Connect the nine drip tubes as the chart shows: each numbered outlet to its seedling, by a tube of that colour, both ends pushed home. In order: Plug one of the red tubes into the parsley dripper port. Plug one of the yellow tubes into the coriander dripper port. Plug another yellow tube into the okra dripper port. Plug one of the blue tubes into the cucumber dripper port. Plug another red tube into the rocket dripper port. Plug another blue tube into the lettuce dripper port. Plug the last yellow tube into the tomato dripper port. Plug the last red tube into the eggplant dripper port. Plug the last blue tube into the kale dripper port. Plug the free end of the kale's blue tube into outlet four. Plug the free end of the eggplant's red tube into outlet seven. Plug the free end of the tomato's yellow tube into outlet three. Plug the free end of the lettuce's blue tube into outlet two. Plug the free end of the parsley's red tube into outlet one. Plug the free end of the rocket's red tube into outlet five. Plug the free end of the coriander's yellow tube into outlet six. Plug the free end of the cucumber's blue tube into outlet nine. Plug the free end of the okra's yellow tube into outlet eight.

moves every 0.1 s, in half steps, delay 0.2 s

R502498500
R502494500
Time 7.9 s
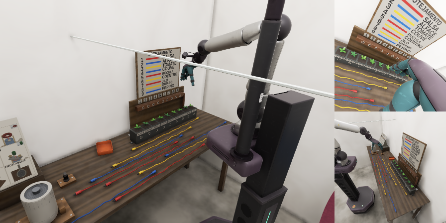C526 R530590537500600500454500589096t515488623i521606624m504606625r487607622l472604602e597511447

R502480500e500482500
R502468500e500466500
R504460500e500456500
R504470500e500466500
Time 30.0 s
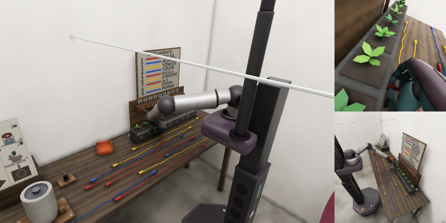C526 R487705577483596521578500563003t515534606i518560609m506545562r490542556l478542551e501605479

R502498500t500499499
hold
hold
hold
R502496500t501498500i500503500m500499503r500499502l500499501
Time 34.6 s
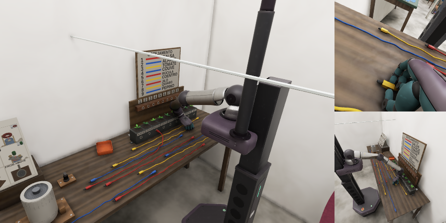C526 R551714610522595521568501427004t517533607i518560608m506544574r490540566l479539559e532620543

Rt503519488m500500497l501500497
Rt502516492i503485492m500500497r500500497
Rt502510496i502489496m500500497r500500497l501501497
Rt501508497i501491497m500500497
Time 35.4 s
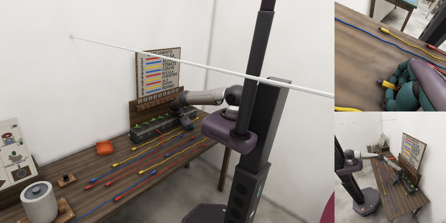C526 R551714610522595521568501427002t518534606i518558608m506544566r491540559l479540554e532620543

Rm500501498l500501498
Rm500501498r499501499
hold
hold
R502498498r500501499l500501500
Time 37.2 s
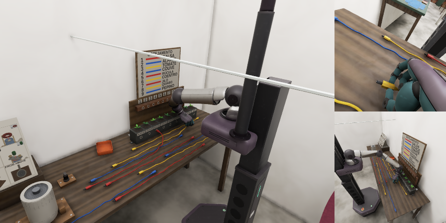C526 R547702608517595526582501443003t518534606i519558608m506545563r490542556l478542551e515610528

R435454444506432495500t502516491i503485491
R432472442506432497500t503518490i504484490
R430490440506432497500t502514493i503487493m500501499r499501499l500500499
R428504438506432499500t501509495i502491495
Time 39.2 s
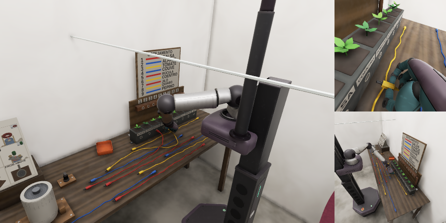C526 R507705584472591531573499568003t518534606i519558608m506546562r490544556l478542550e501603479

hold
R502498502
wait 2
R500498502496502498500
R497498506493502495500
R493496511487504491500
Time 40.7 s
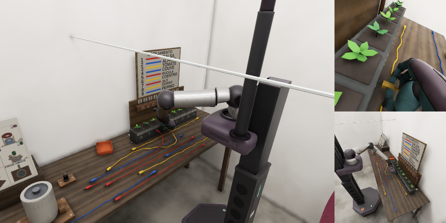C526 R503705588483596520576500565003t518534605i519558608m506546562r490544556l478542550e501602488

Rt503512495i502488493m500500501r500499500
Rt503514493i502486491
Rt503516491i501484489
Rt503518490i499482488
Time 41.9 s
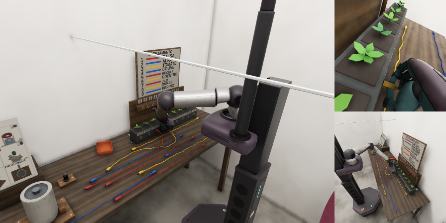C526 R502705589483597520576500564002t517535605i519558607m506546563r490543556l478542550e501603489

R483496514
R481496512
R485496509
hold
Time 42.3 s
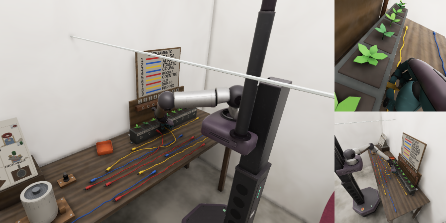C526 R501705590483597520577500564002t517535605i518558607m506546563r490543556l478542550e501603490

R487496509
Rt504520488
hold
R487496509
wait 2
R492496505
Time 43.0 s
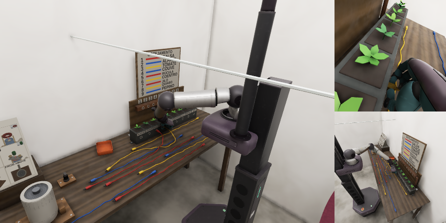C526 R500705590483596520577500564002t515536605i518558607m506546563r490543556l478542550e501604490

R498496500
R502498498
R504498496t503516491i503484490
Rt500506497i501494497
Rt499499500i500501500
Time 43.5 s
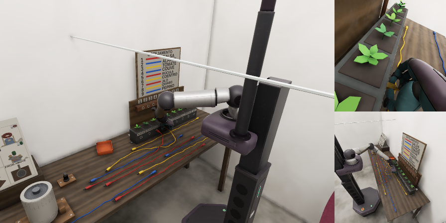C526 R501705590483596521577500564002t517535605i519558607m506546563r490543556l478542550e501603490

Rt499497501i499503500
R502498500t499496500
hold
Rt500499499
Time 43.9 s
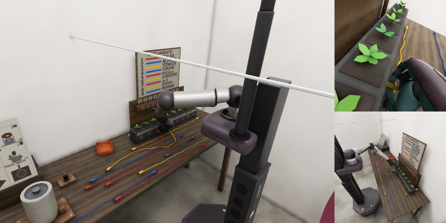C526 R501705590483596520576500565006t516532606i518561608m506546563r490543556l478542550e501603490

R502498500
R502496500t500499500i499503500m500499502r500499502l500499501
R504486498t501498501i499504500m500498506r500499504l501497503
R509474493m500498507l500499504
R517466484m500499507r500499506l501499504
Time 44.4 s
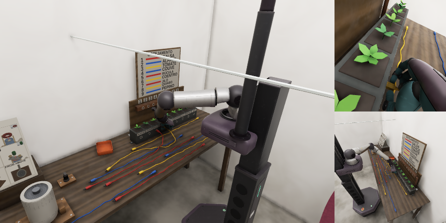C526 R501704590483596520576500565009t516530605i518564608m506544565r490542557l478540551e501602489

R530462477m500500506l501500506
R552460475t501499500r500500504
R577460481500498502500r500500502
R597472507i500499500m500500501r500500502l500500502
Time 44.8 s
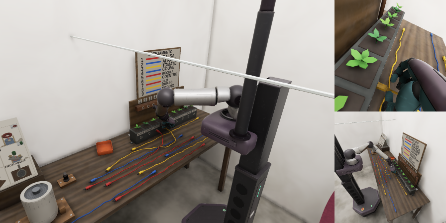C526 R505698587483596520576500565011t517529606i517566608m506543573r490541563l479539558e500595486

R608486538
R612498564502498500500
R610500578r500499501
R604500585
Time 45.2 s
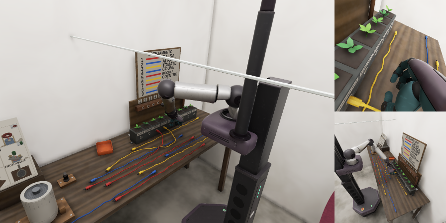C526 R522695591482596520575500566011t517528606i517565608m506543574r490541565l479539560e501586496

R603498589500498502500
R599498591
R599498591502498502500
R599500591
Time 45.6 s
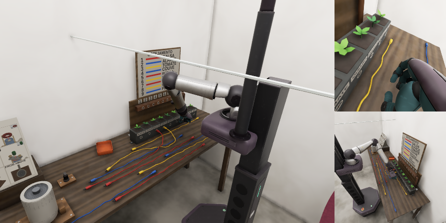C526 R539695606481596520575501567011t517528606i517565608m506543574r490540566l479539560e509581519

R599498593
R599502593
R597506593502498502500
R593516594
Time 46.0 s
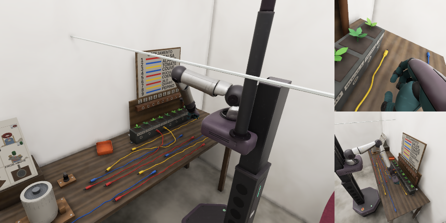C526 R556695622481596521574500567011t517528606i517565608m506543574r490540566l479539560e522579539

R587524594
R572530586502498500500
R555532573
R539528551
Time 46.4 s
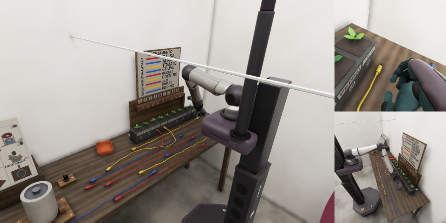C526 R571699638480596521573500568011t517528606i517565608m506543574r490540566l479539560e539583555

R525520534
R514508517
hold
hold
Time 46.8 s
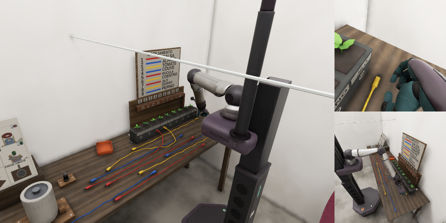C526 R576704646480596522573500568011t517528606i517565608m506543574r490540566l479539560e545589559

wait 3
R500500498
R498498496
hold
hold
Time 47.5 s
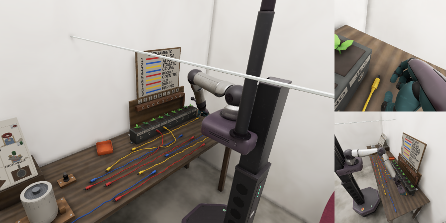C526 R576704646480595522573500568011t517528606i517565608m506543574r490540566l479539560e545590559

hold
hold
R484504505500498502500
R467510513
R448518521
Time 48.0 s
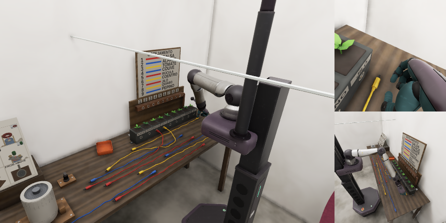C526 R576703646480595522573500568011t517528606i517565608m506543574r490540566l479539560e545590559

R438522524
R446524521500498500500
R461528514
R482534506
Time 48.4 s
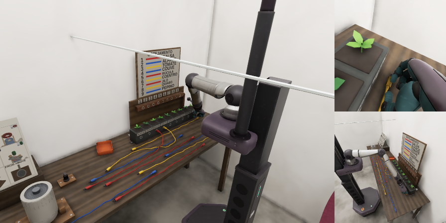C526 R566707650479595522572500569011t517528606i517565608m506543574r490540566l479539560e541598556

R494534501
R505528491
R515516485
R522506478
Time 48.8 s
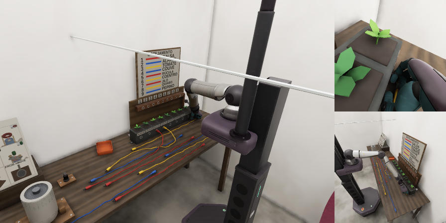C526 R564713651479595521572501569011t517528606i517565608m506543574r490540566l479539560e541605555

R526504474
R528504473
R526502474m500501501
R522488478
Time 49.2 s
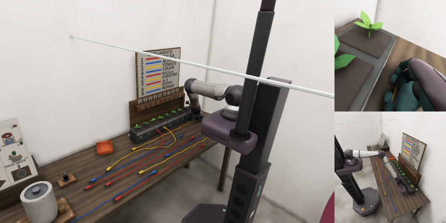C526 R567713647479595522572500570011t517528606i518565608m506543574r490540566l479539560e541602556

R515476485498498500500
R509468493493486495500
R508472499491472489500
R510478503486456483500
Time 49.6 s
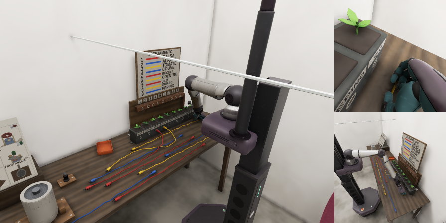C526 R570711645479596520570500571011t517528606i517565608m506544575r490540566l479539560e542596557

R512484503484446477500
R513484505486440475500
R513486505487438473500
R513486505491436471500
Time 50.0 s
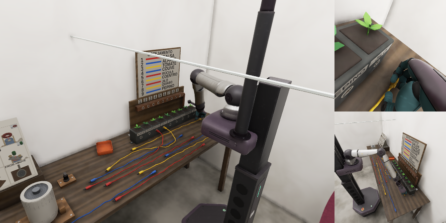C526 R572708645488599507547500588011t517528606i517565608m506544575r490540566l479539560e553588563

R513488505493436469500
R513488505495436468500
R512488503499438468500
R512488503501438468500
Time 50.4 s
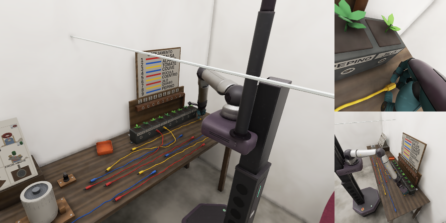C526 R575706646505600500510500599011t517528606i517565608m506544575r490540566l479539560e563583566

R510488501505438469500
R510488503507436469500e516492503
R510488503511436471500e508496501
R512490501514438473500
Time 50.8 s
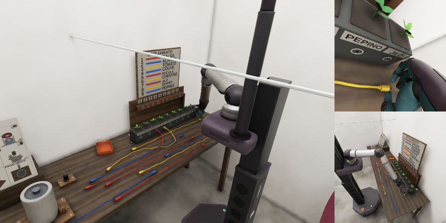C526 R577704647523597507473499596011t517528606i517565608m506544575r490540566l479539560e568581567

R510490501514442475500
R510492499514450479500
R508492499512460483500
R506494499509474489500
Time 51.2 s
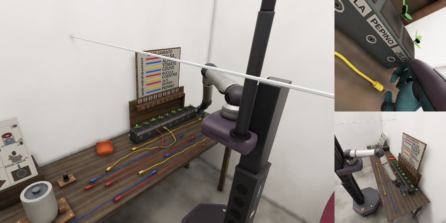C526 R580702648533591525441500581011t517528606i517565608m506544575r490540566l479539560e567581567

R502496500506486495500
R502498498502494498500
R500498498502496500500
R502498498
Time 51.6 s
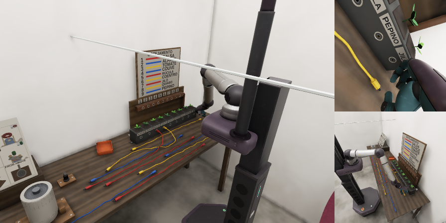C526 R580702649534588532432499573011t517528606i517565608m506544575r490540566l479539560e566582567

R502498498502496500500
hold
hold
hold
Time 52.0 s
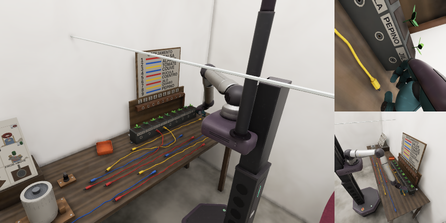C526 R581702649533588534430499572011t517528606i517565608m506544575r490540566l479539560e567582567

R496506496504504496500
R492514497507506489500
R487526495512512483500
R486532495516514480500
R486536495518514480500
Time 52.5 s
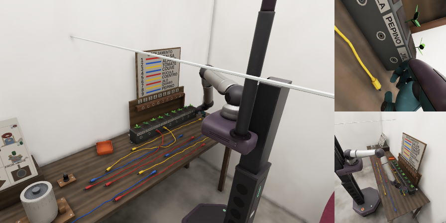C526 R580703648537586535432500573011t517528606i517565608m506544575r490540566l479539560e560586565

R486536497516512482500
R490534499511508487500
R494530499
R498520498
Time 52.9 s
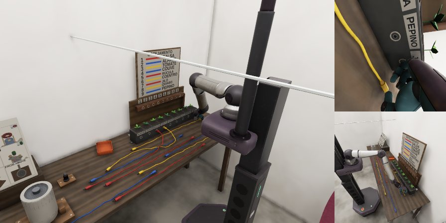C526 R578709648549578539438500578011t517528606i517565608m506544575r490540566l479539560e545601558

hold
hold
Rt500505500i501495500
hold
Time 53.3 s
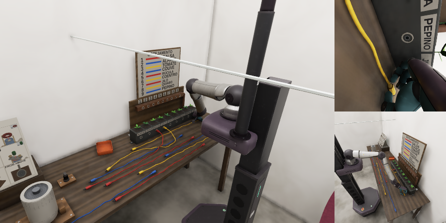C526 R578713648551577539439501579011t517528606i517565608m506544575r490540566l479539560e543604557

Ri501495500
Ri500495500
Rt500498500i500499500
Rt501505497i501492496m500499498r500500499l500500499
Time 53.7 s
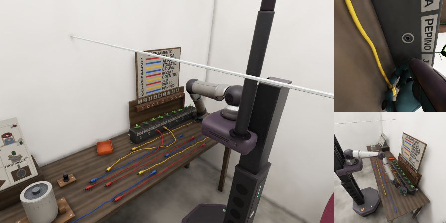C526 R577713648551577539438500579005t517533606i518561608m506544575r490540566l479539560e543604557

R504500498t502514492i503486491m500500497r500500497l501500497
Rt502517491i503485490m500500497
Rt501511494i502489493m500500497r500500497
Rt500510496i501489495m500500497r500500497l501500497
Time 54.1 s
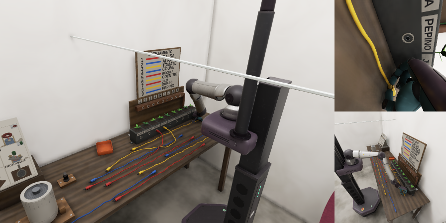C526 R578713648551577539438500579004t518533606i519559607m506544572r490540564l479539558e543604557

Rm500500497
Rt501511495i502488494m500500497r500500497
Rt502514493i503486492m500500497r500500497l500500498
Rt502516491i504484490m500500497l500500498
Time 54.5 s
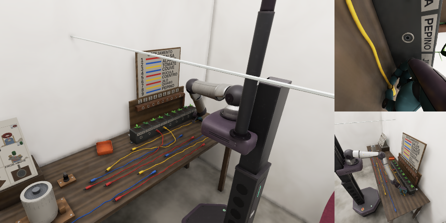C526 R578713648551577539438500579003t517533606i518559608m507544569r490540561l479539555e543604557

Rt502518489i504482488m500500497r500501497l500500498
Rt502520487i504480486m500500497l500501498
Rt503522486i505479485
R502492498m500501498r500501499
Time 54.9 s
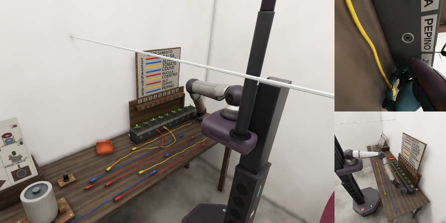C526 R578713648551577539438500579003t518533606i518559608m507544565r490540558l479539553e543604557

R502476496502498500500l500501499
R505456491502488500500t502520487i504480486r499501499
R510442479502474498500t501516490i504483489m500501499r499501499l500501499
R511434465502458498500t500512493i502487493m500501498r500501498l500501499
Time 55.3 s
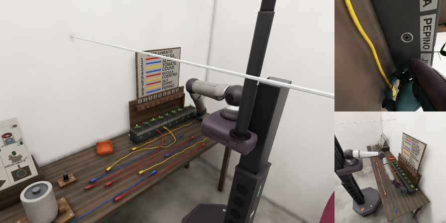C526 R578711648551576540438500578004t519534607i518559608m507545563r490541557l478541551e543601557

R503432447502444498500i502487492m500500499r500501499
R490430435500436500500t500515491i503485490r500502499
R477432426500432500500t501517490i504483489r500501500
R465440423500432500500t501519488i504481487m500500501l500500501
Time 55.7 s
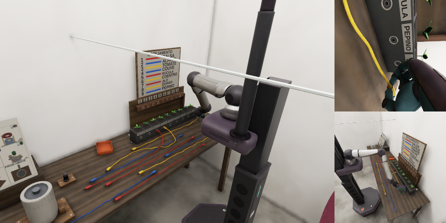C526 R578700642540575553420500560004t518534606i518559608m507545561r490542555l478542550e546589559

R457450424500430500500t503521487i504479485
R447466427502430500500t503522486i505478484
R439480431502430502500e487504493
R432496436502430502500
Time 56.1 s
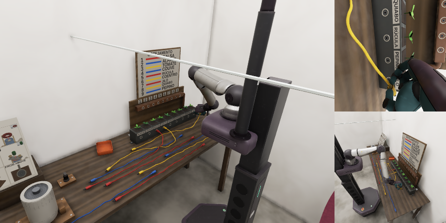C526 R571690630517574565403501524004t517534606i518559608m507545562r490543555l478542551e545582558

R426508441500430502500
R422520443502430500500
R417528445502430502500
R415534446502430502500
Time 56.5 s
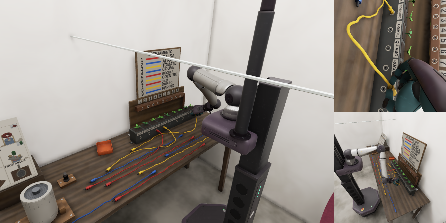C526 R558689620489573567401500483004t517534606i518559608m507545562r490543555l478542551e543585557

R413536450502430502500
R418542461500438502500
R426548481500454502500
R442548499500472502500
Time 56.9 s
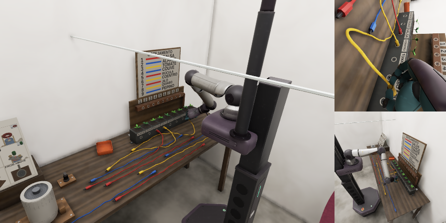C526 R542695611462572558417501445004t517534606i518559608m507545562r490543555l478542551e540594556

R461538510t503520487i505480485
R479524510500494500500t502516490i504483489m500500499l500500499
Rt502512493i503487492r499501499
R498502502t501510494i502489493
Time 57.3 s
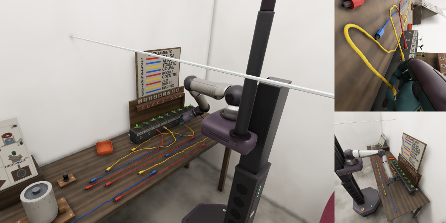C526 R532703610452572551427500431004t517534606i518559608m507545562r490543555l478542551e540601555

Rl501500500
Rm500500501r500500501
hold
hold
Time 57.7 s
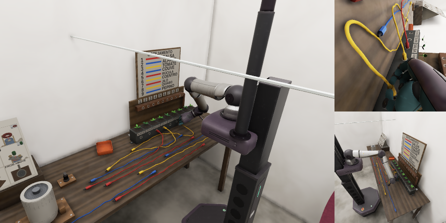C526 R531704611452572550428500431004t518534606i518559608m507545562r489544555l478542550e540601556

hold
R498498500496500496500
R496496502491498491500
R493494507487496487500
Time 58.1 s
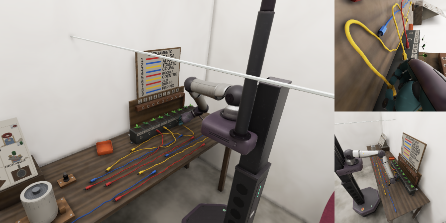C526 R531704611453573550428500431004t518534606i518559608m507545563r490544556l478542550e540601556

R491494509485494485500
R489496511487496487500
R489498513491498491500
R489498511
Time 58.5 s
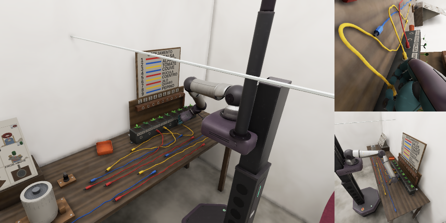C526 R530703612457580542430500429004t518534606i518559608m507545563r490544556l478542550e540601555

R489498511
hold
Rt500511494i502488493
Rt500513493i503486491l500500501
